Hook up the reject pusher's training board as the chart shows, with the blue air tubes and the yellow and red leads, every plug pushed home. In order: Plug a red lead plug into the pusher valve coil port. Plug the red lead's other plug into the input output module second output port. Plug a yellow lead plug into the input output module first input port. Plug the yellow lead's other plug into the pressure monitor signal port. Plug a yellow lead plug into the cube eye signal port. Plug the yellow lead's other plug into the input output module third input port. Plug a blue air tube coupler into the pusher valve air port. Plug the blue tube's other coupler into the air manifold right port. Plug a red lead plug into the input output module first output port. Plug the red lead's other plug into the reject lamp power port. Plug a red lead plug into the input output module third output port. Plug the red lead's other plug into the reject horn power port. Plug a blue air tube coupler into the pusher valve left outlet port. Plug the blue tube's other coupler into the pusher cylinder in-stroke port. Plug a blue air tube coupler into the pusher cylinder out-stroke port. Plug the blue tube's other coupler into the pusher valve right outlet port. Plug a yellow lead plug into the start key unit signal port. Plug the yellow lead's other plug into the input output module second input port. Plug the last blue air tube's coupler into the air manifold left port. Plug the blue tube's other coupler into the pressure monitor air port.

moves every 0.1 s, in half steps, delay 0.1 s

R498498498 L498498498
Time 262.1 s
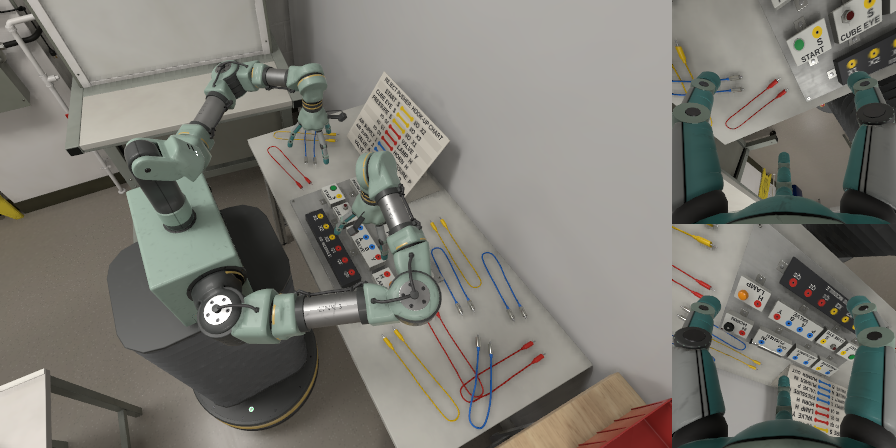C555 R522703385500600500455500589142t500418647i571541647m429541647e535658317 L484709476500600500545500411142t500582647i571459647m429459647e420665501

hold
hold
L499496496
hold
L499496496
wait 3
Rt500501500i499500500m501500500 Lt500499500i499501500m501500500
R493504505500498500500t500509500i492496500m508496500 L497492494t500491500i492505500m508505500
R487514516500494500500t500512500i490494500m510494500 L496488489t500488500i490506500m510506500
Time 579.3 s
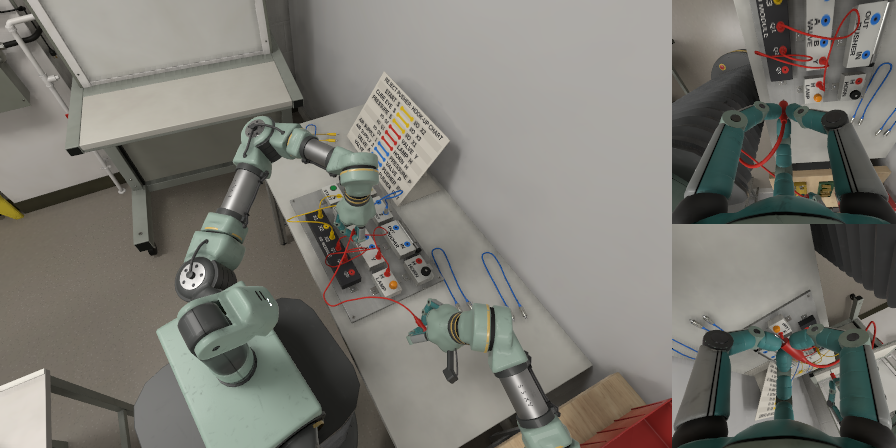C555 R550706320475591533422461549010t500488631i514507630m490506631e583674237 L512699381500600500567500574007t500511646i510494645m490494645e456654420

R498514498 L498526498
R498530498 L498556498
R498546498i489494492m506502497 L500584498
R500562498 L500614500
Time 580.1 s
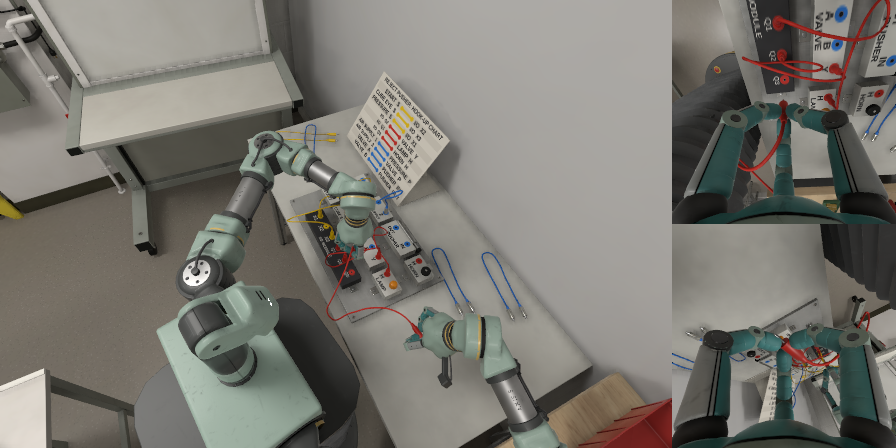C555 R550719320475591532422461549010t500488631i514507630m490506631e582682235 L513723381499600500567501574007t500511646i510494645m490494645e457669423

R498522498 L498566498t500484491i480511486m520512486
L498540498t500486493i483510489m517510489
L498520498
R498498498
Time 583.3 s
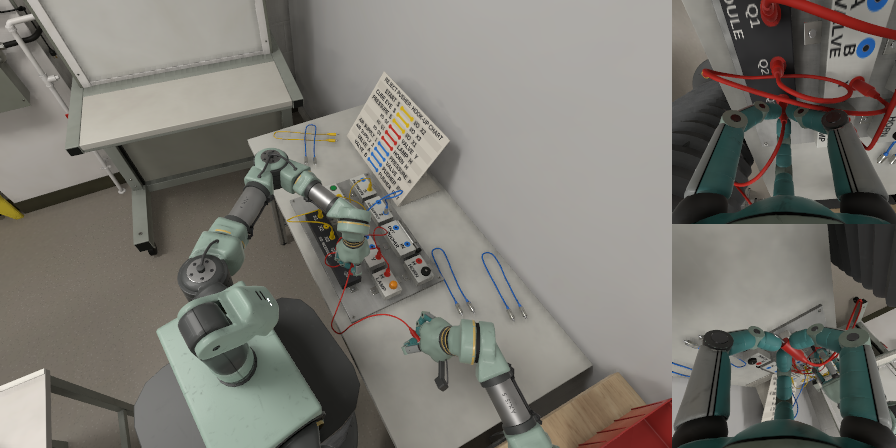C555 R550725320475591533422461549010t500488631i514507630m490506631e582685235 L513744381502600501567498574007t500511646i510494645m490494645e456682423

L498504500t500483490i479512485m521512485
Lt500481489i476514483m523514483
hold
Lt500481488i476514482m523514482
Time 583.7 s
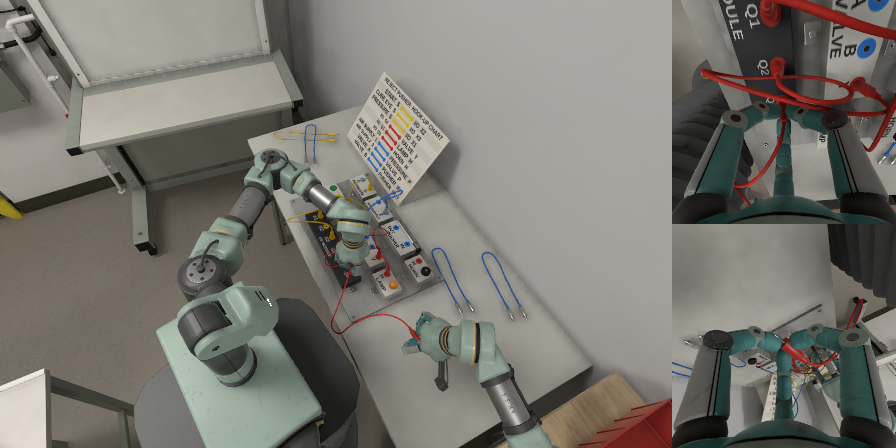C555 R550725320475591533422461549010t500488631i514507630m490506631e582685235 L513744381502600501567498574006t500511646i510494645m491494645e456683423

hold
L498506498
L498512498t500480488i475515481m524514481
L498518498t500479487m525515480
L498520500i474515480
L498522500
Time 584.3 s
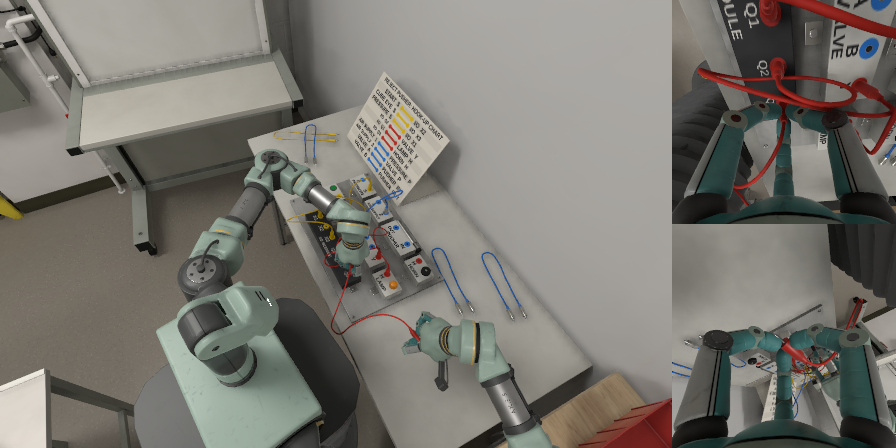C555 R550725320475591533422461549010t500488631i514507630m490506631e582685235 L513745381502600501567498574006t500511645i510494645m491494645e456683423

L498524500
L498524498
L498516498
Lt500478486i473516479m526516479
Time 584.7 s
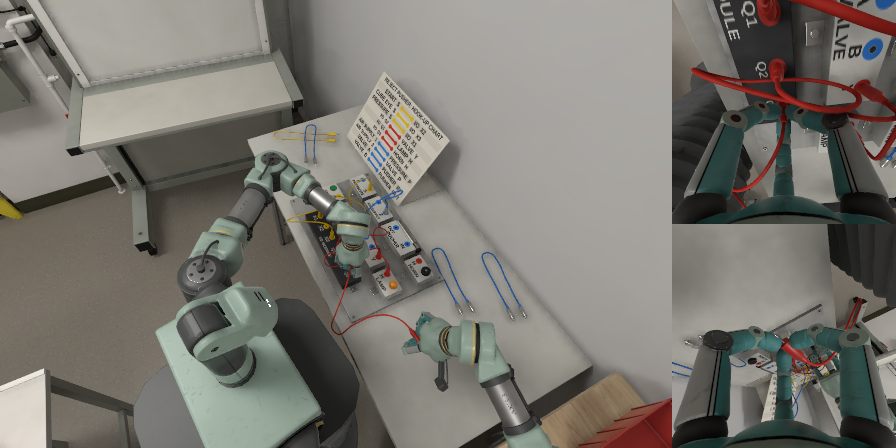C555 R550725320475591533422461549010t500488631i514507630m490506631e582685235 L513747381503600501567497574006t500511645i510494645m491494645e456684423

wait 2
L498508500m527516479
L498500500m526516479
L498498500t500486491i480511486m519511486
Lt500500498i496502497m503502497
L498498498t500510501i508496501m491495501
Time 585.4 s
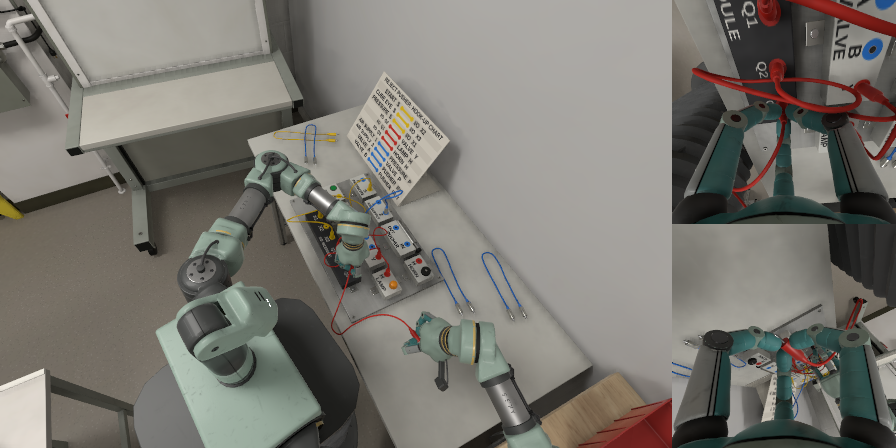C555 R550725320475591533422461549010t500488631i514507630m490506631e582685235 L513747381502600501567498574006t500511645i510494645m491494645e456684423

Lt500512502i510494502m489494502
Lt500511502i511494502m489494502
Lt500504501i505497501m495497501
Lm499500500
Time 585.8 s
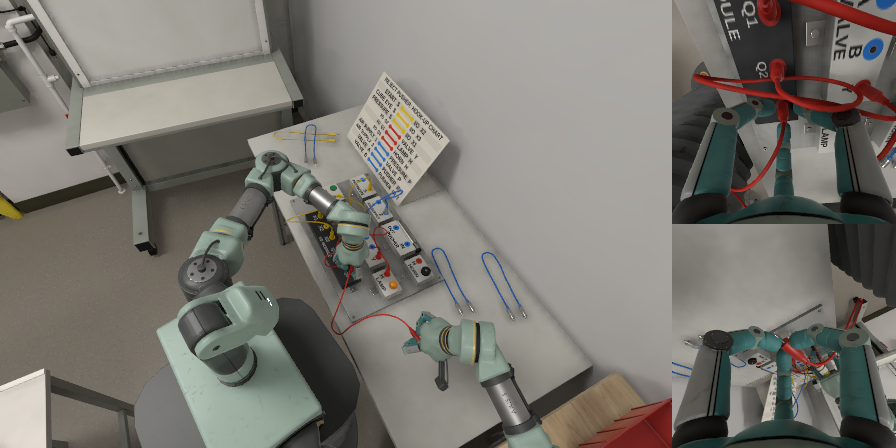C555 R550725320475591533422461549010t500488631i514507630m490506631e582685235 L513747381502600501567498574028t500522647i519489646m481489646e456684423

Lt500499500i499501500m501501500
hold
L498494500
L498482500
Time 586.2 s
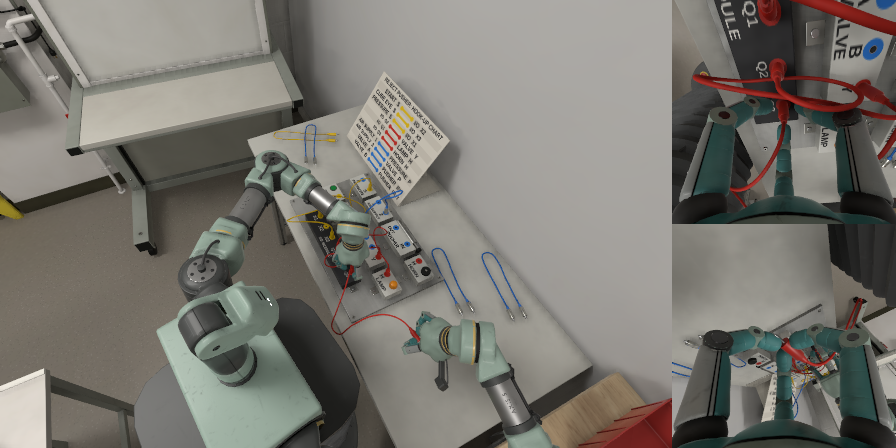C555 R550725320475591533422461549010t500488631i514507630m490506631e582685235 L513747381502600501567498574030t500523647i520489647m480489646e456684423

Ri488495492 L498464498
L498440498
L500418498
L501392496
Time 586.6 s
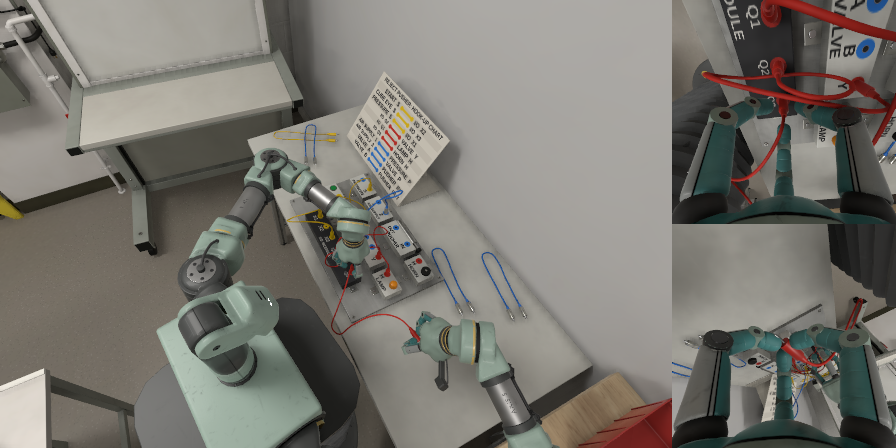C555 R550725320475591532422461549010t500488631i514507630m490506631e582685235 L513742381502600501567498574029t500523647i520489647m481489646e456682423

L504374487498502498500
L511376472490516490500
L519390456481532481500
Ri489495492 L523416447471548471500
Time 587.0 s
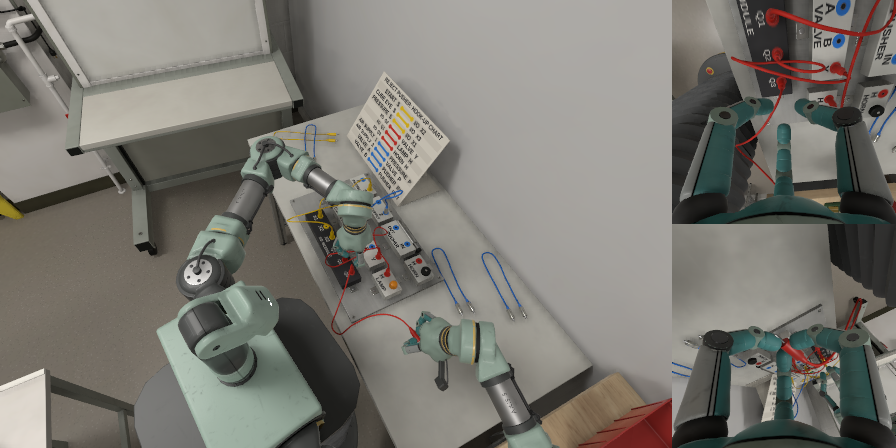C555 R550725320475591533422461549010t500488631i514507630m490506631e582685235 L514724380504600500569498573029t500523647i520489647m481489646e457671423

L525436445467558463500
L525452445466562457500
L525460445469562450500
L525466445472560444500
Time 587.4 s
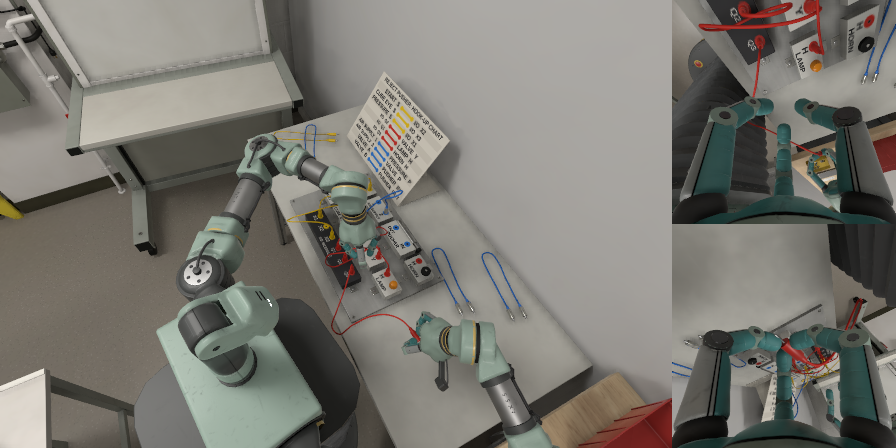C555 R550725320475591533422461549010t500488631i514507630m490506631e582685235 L519711370519596479587493550029t500523647i520489647m481489646e453671424

L525470443473558440500
L527474443477556437500
L528478440479552435500
L528482440482548430500
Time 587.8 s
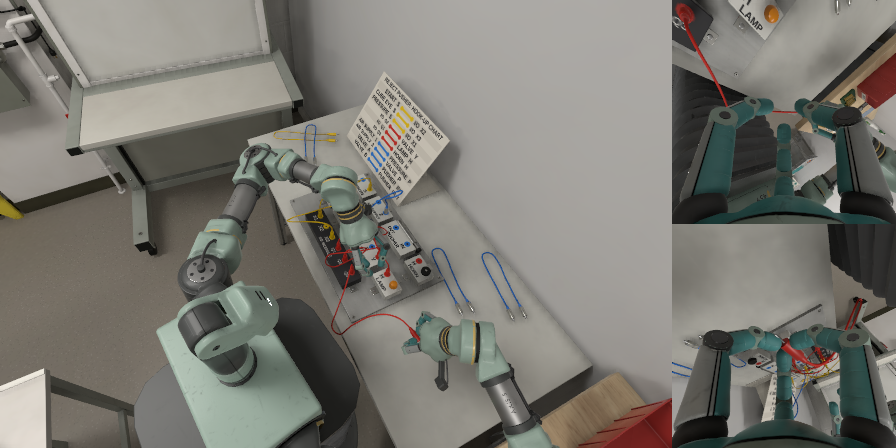C555 R550725320475591533422461549010t500488631i514507630m490506631e582685235 L524706360537582456593469521029t500523647i520489647m481489646e448681425

L530488438484544428500
L531492434485540425500
L535498429488536427500
L541510420491528433500
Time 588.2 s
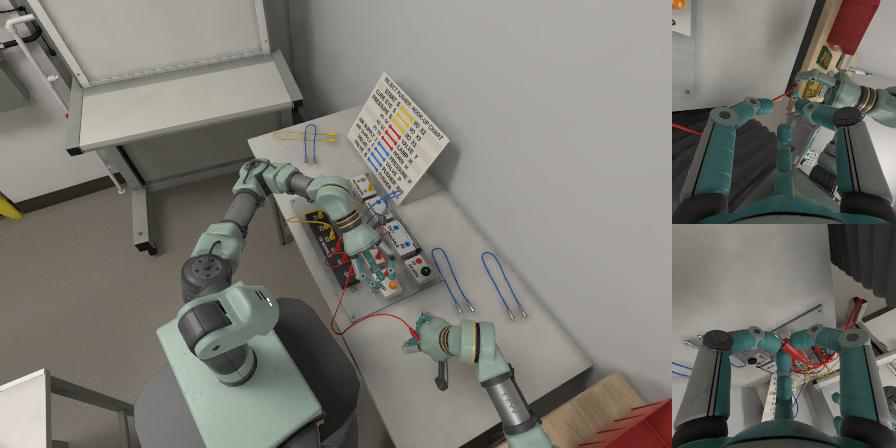C555 R550725320475591533422461549010t500488631i514507630m490506631e582685235 L530703350551558437576435502029t500523647i520489647m481489646e446695424

L546524415492522442500
L543546420496512462500
L534562435
L520564460
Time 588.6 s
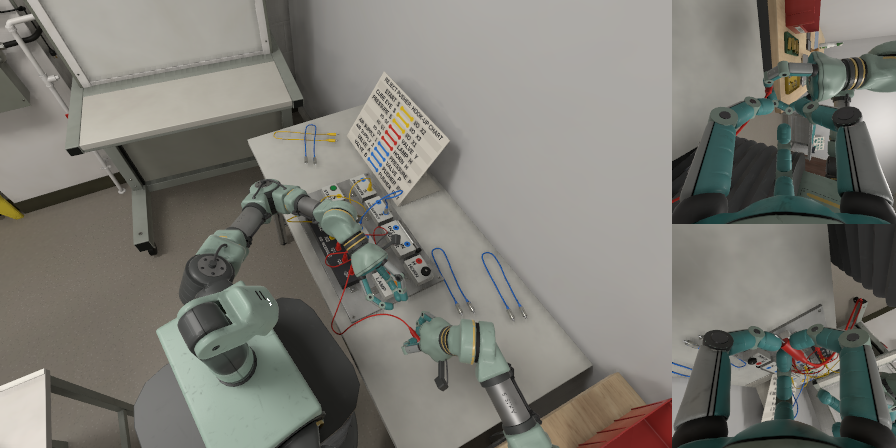C555 R550725320475591532422461549010t500488631i514507630m490506631e582685235 L537706336557536426550414496029t500523647i520489647m481489646e451710419

L507556481
L501536494
L498520498500500500500
hold
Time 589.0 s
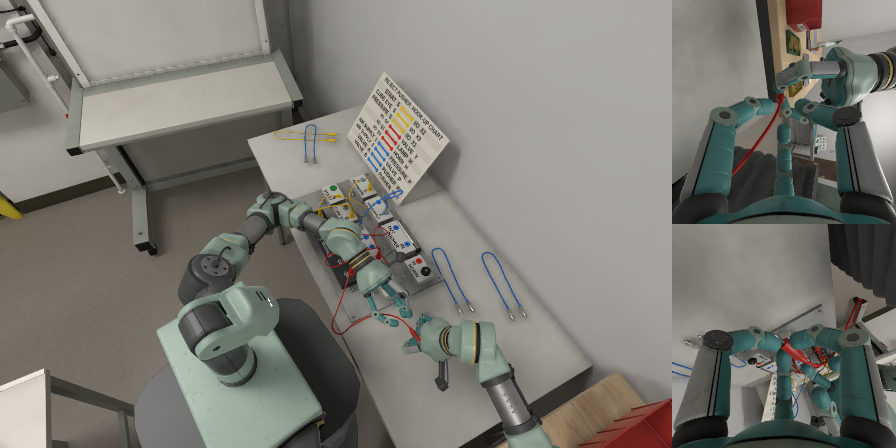C555 R550725320475591533422461549010t500488631i514507630m490506631e582685235 L540716331558535426548412496029t500523647i520489647m481489646e452717415

hold
hold
hold
L507502491500502502500
L515506479
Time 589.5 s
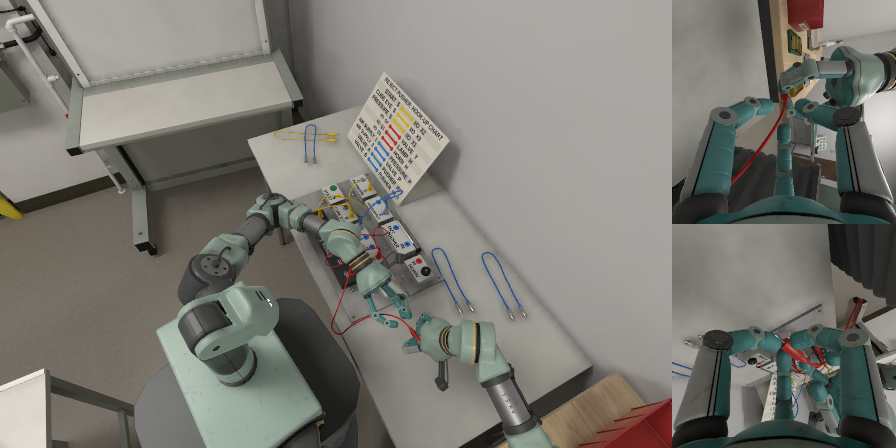C555 R550725320475591533422461549010t500488631i514507630m490506631e582685235 L540717331558535426548412496029t500523647i520489647m481489646e452718415

L525512467503504504500
L530516460
L527514465
L518510473
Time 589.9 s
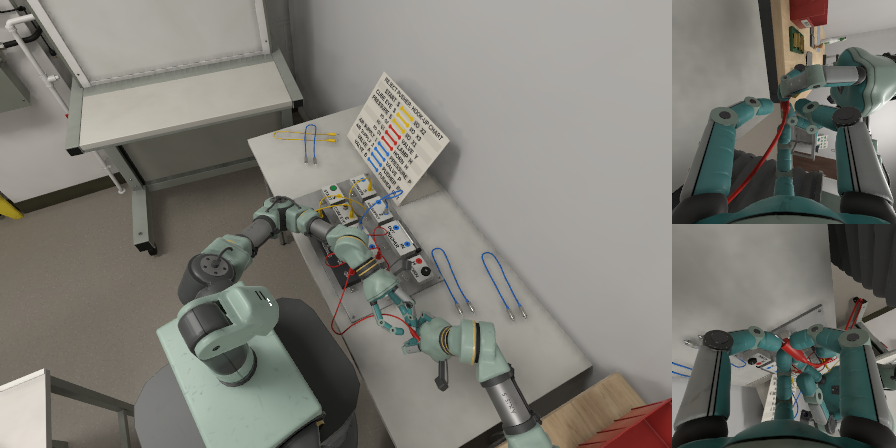C555 R550725320475591533422461549010t500488631i514507630m490506631e582685235 L544720326556536425549413495029t500523647i520489647m481489646e458719412

L507504483
hold
hold
Lt500495500i496502500m503502500
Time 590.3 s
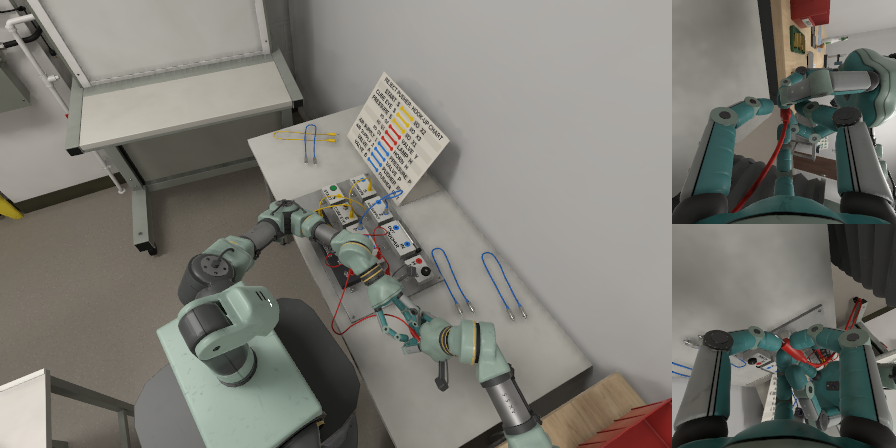C555 R550725320475591533422461549010t500488631i514507630m490506631e582685235 L546721323556537425549413494029t500523647i520489647m481489646e461720410

Lt500488500i490505500m510506500
Lt500493497i491505496m508505496
Lt500498500i498501500m501501500
Lt500498499i499501499m501501499
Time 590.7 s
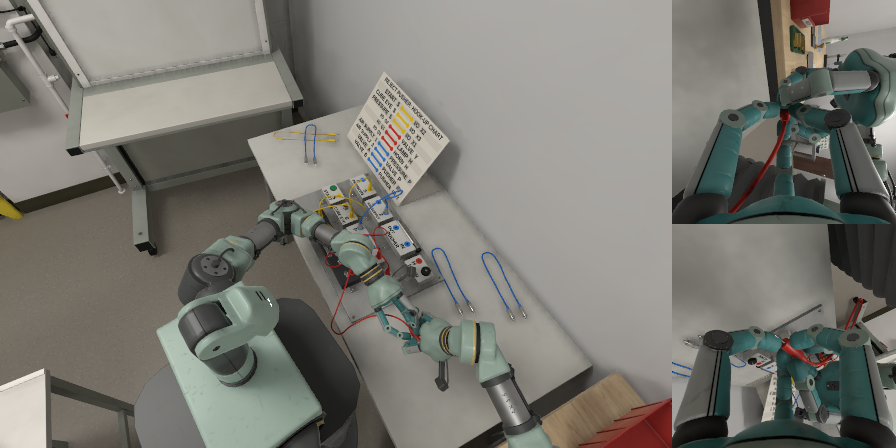C555 R550725320475591533422461549010t500488631i514507630m490506631e582685235 L546721323556536425549413494011t500515646i511493645m488494645e461720410

Lt500487494i486508492m514508493
Lt500477487i474515481m526515482
L498498500t500474483i470517475m529517476
Li471517476m528516477
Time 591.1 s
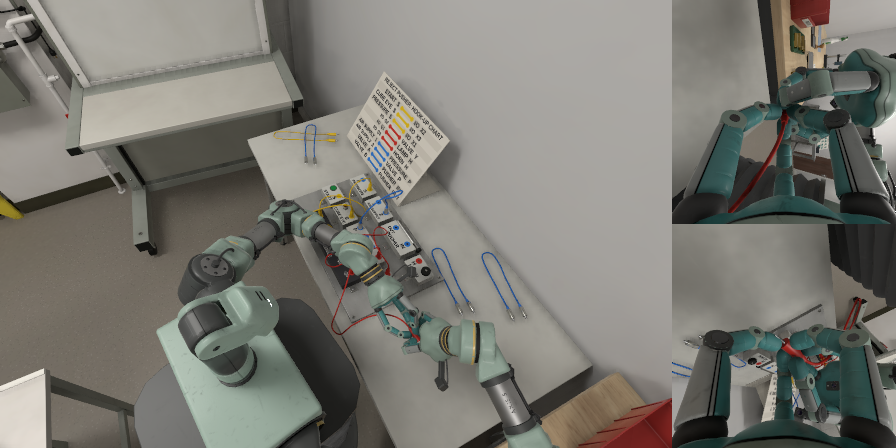C555 R550725320475591533422461549010t500488631i514508630m490506631e582685235 L546721323556536425549413494007t500512645i509494644m491495644e461721410

Ri489494491
Li472517476
Ri489494492
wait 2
Rt500501499i494497496m504501498
Rt500499500i499500500m501500500
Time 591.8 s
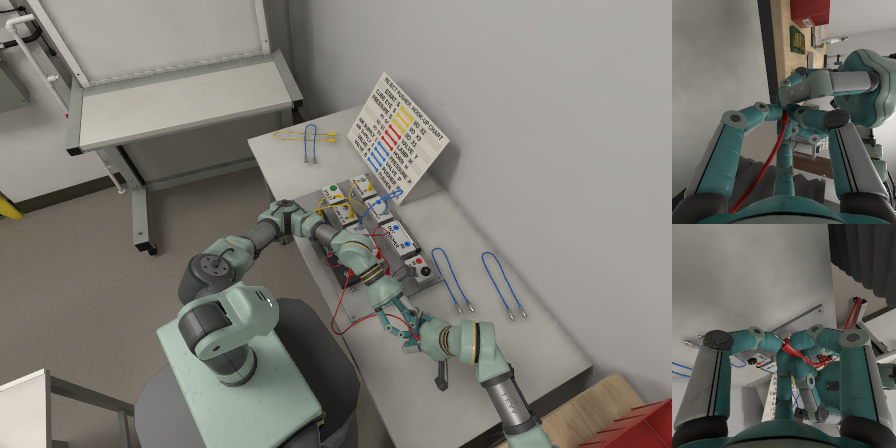C555 R550725320475591533422461549010t500488631i514508630m490506631e582685235 L546721323556536425549413494006t500512645i509494644m491495644e461721410

Rt500498500i501501500m499501500
Rt500497500i502501500m498502500
Rt500496500i503501499m497502499
Rt500492501i505503500m493504500
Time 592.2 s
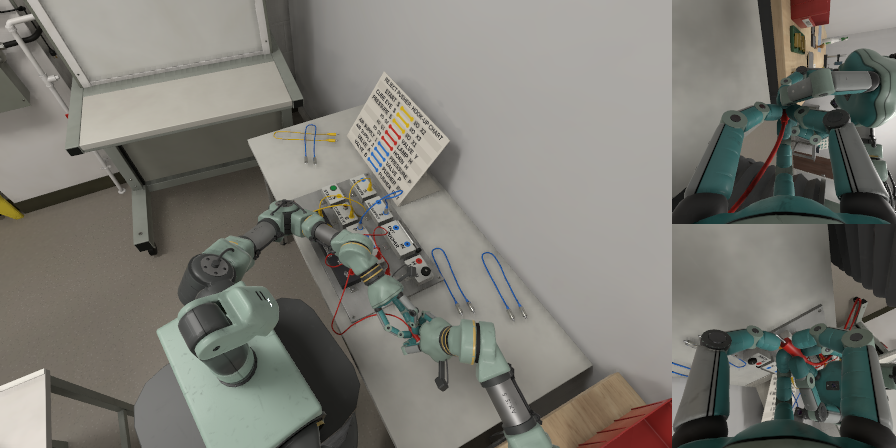C555 R550725320475591533422461549015t500486631i516509631m488507631e582685235 L546721324556536425549413494006t500511645i509494644m491495644e461720410

Rt500492501m493504501
Rt500495501i502501501
Rt500498501i500500501m498501501
Lt500476484i473518476
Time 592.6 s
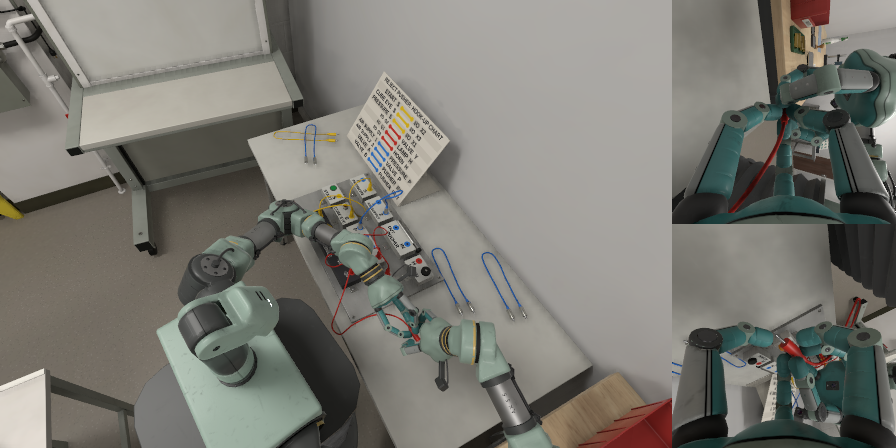C555 R550725320475591533422461549029t500478632i520512631m481511632e582685235 L546721324556536425549413494006t500511645i509494644m491495644e461720410

R501500496 L494494503
R506504487 L490490510
R514508477498502500500 L484486525500500502500
R521512470498502498500 L483484541501498506500
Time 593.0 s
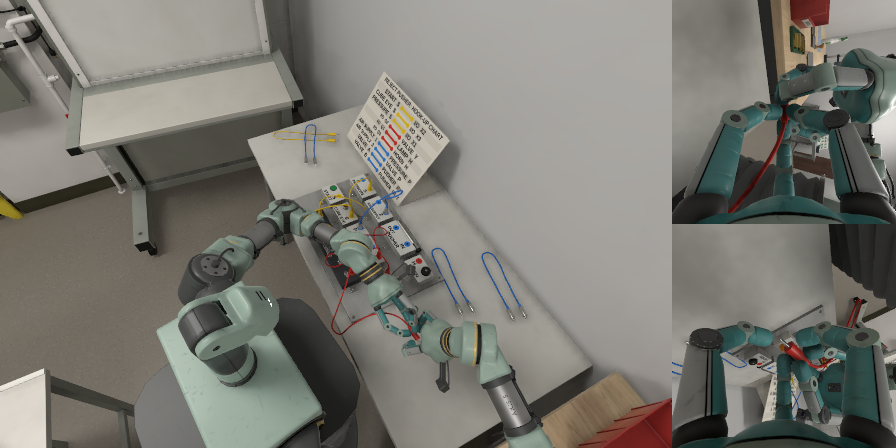C555 R551726319475591533422461549029t500478632i520511632m481511632e582685234 L546720325556536425549413494006t500511645i509495644m491495644e461720410

R524510472496502499500 L491484556501494518500
R518504485493504495500 L505486566504486536500
R510498496491506493500 L519490574505480554500
R505494507488506492500 L526492579509472565500
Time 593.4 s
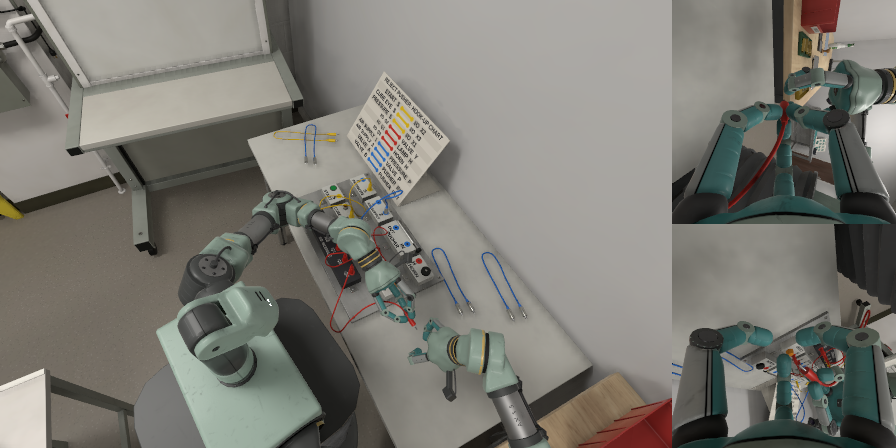C555 R554727315476592531422463551029t500478632i520511632m481511632e581686229 L545719334554544428560420496006t500511645i509495644m491495644e458715414

R502492510486506492500 L530494580510466569500
R500490512486506492500 L530494578514462569500
R496488515486508492500 L529494576516458568500
R496490515486508492500 L529496576517454566500
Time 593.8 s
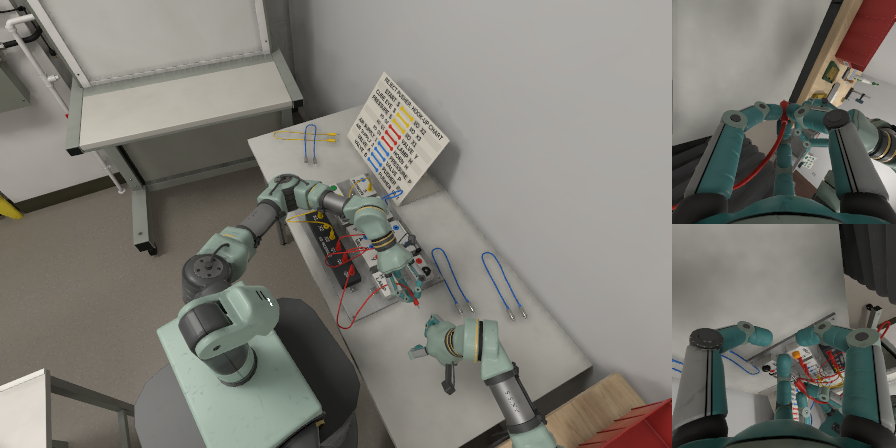C555 R555727317481595524423470556029t500478632i520511632m481511632e582682234 L550719347544567441586449506006t500511645i509495644m491495644e465700417

R497488517486508492500 L531498576519450564500
R497488517486508492500 L531500576522448559500
R497488517484508491500 L533502576524446557500
R495488517484508491500 L533506577527444552500
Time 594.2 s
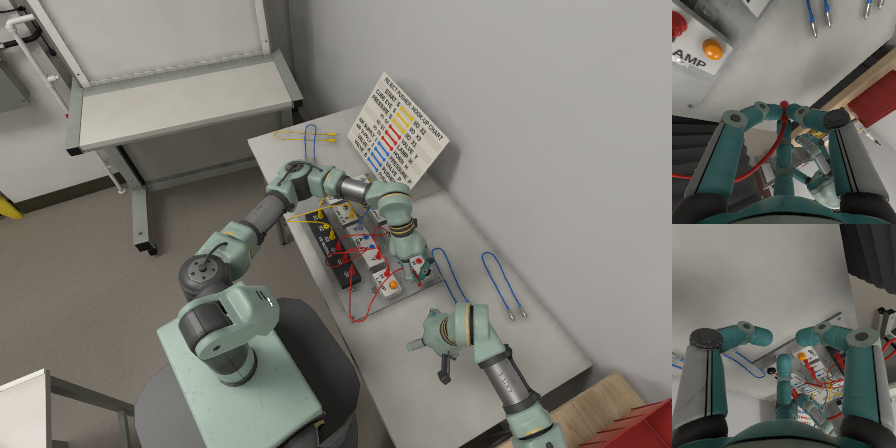C555 R555725319486598517424478562029t500478632i520511632m481511632e583679242 L555720361530587460594481528006t500511645i509495644m491495644e474685415

R493488517484508491500 L533510577528442548500
R493488519486508490500 L534514579532442545500
R493488519486508488500 L534518579533444541500
R494486521486510488500 L534526581532446535500
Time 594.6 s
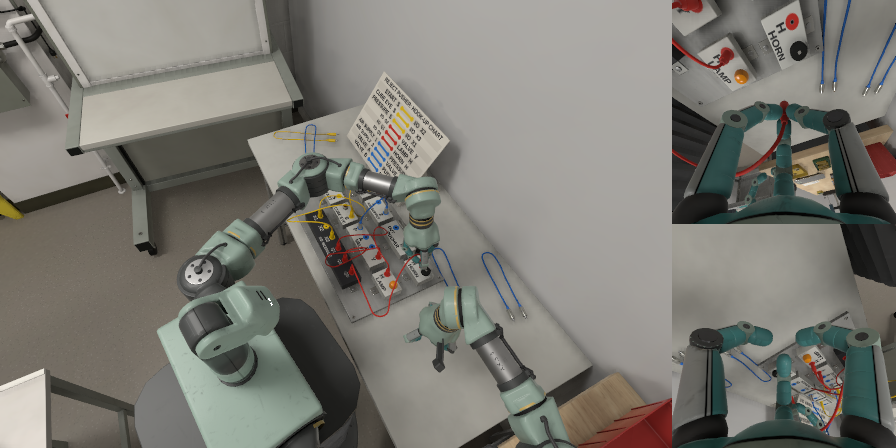C555 R555724322492599509426488567029t500478632i520511632m481511632e583674250 L561722375513597482583499556006t500511645i509495644m491495644e485673409

R495488519486510488500 L532538578529456526500
R495488517488508490500 L526554569521470517500
R494492513491504493500 L519560550514484508500
L509558529
